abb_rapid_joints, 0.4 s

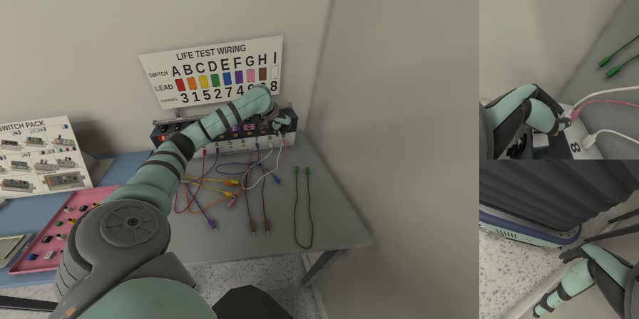R joints -16 13 -17 53 35 -22 -63, 57 -299 383, -21 -43 -88, 50 72 -47, 81, tips 13 -10 103, 18 89 104, 3 90 105. L joints 59 60 -31 83 91 -79 3, 634 314 960, 17 21 -96, -75 66 1, 1, tips 13 -29 104, 13 -47 105, 6 -38 53. Torso joints 218. Base. Head 41 37. Camera 139 58 1346, 51 52 -69, 65 -76 -10
T_ROB_R: MoveAbsJ [-15.8,13.4,-16.5,53.2,35.2,-22.2,-62.7], vmax, fine, tool0;
T_ROB_R: g_MoveTo 80.6;
T_ROB_R: Set_thumb [12.6,-10.4,103.3];
T_ROB_R: Set_index [17.8,89.0,104.3];
T_ROB_R: Set_middle [3.4,89.7,105.3];
T_ROB_L: MoveAbsJ [58.9,59.6,-30.8,83.5,90.8,-78.9,3.3], vmax, fine, tool0;
T_ROB_L: g_MoveTo 1.2;
T_ROB_L: Set_thumb [13.0,-28.7,104.0];
T_ROB_L: Set_index [13.4,-47.3,105.4];
T_ROB_L: Set_middle [5.7,-37.6,52.9];
Set_torso [218.2];
Set_base [0.0,0.0,0.0];
Set_head [40.8,36.7];

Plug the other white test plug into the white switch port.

T_ROB_R: Set_thumb [12.6,-10.3,103.3];
T_ROB_R: Set_middle [3.4,89.6,105.3];
T_ROB_L: MoveAbsJ [58.9,59.3,-30.8,82.6,90.9,-78.7,2.6], vmax, fine, tool0;
T_ROB_L: g_MoveTo 0.0;
T_ROB_L: Set_thumb [16.0,-46.7,97.0];
T_ROB_L: Set_index [17.0,-28.7,96.6];
T_ROB_L: Set_middle [5.7,-37.6,52.8];
